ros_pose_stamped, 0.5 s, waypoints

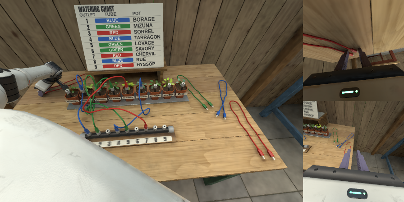R 515 -379 285, 70 45 -56, 54 -84 0, 24. L 303 865 17, -22 67 -71, -95 -31 0, 40. Base. Head 28 50. Camera 138 36 569, 57 30 -77, 47 -88 0
right_pose: {position: {x: 0.5148, y: -0.3792, z: 0.2854}, orientation: {x: -0.846, y: -0.248, z: -0.452, w: 0.132}}
right_gripper: {position: 0.0244}
left_pose: {position: {x: 0.3035, y: 0.8649, z: 0.0172}, orientation: {x: -0.747, y: 0.544, z: 0.310, w: 0.223}}
left_gripper: {position: 0.0398}
base: {forward: 0.0000, left: 0.0000, turn_left: 0.000}
head: {pan: 0.489, tilt: 0.874}

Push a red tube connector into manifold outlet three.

right_pose: {position: {x: 0.5147, y: -0.3792, z: 0.2854}, orientation: {x: -0.846, y: -0.248, z: -0.453, w: 0.132}}
left_pose: {position: {x: 0.3016, y: 0.8642, z: 0.0172}, orientation: {x: -0.747, y: 0.544, z: 0.309, w: 0.223}}
left_gripper: {position: 0.0008}
head: {pan: 0.486, tilt: 0.873}
